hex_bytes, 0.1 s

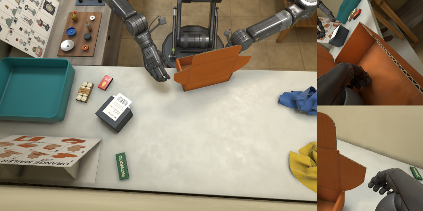R -2 807 495, 47 88 -9, 7 -14 -99, 66, tips 15 6 124, 21 87 125, 4 88 125, -12 88 122, -27 87 110. L 215 931 536, 3 97 -26, 98 2 19, 66, tips 14 -5 124, 20 -86 125, 4 -85 125, -12 -88 122, -27 -89 109. Base. Camera 1709, -4 93 38, 100 4 0

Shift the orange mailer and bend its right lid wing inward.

85E7C78388198077A84E28008008008008008008008008008008008008008008007F980180880080080076280080C802800800800800800800800800800800800800800800800
